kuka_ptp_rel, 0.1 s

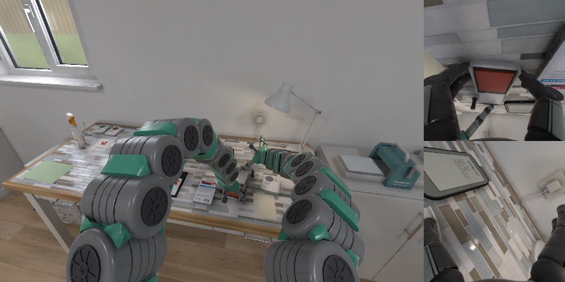R joints -44 17 36 13 51 5 -59, 929 -118 88, 83 30 -47, 56 -54 63, 126, tips 0 -102 126, 12 102 129, -12 102 129. L joints -27 13 9 25 -33 7 -63, 684 -17 20, 37 -13 -92, 26 96 -4, 81, tips 0 50 146, 12 -48 147, -12 -49 146. Camera 39 9 713, 84 8 -53, 10 -100 0

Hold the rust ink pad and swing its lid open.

R: PTP_REL {A1 0.79, A2 -0.20, A3 -0.44, A4 0.24, A5 -0.34, A6 -0.18, A7 0.32}
L: GRIP(83.3)
L: SET_thumb({thumb_x 0.0, thumb_y 1.0, thumb_z 0.0})
L: SET_middle({middle_x 0.0, middle_y -0.9, middle_z 0.0})
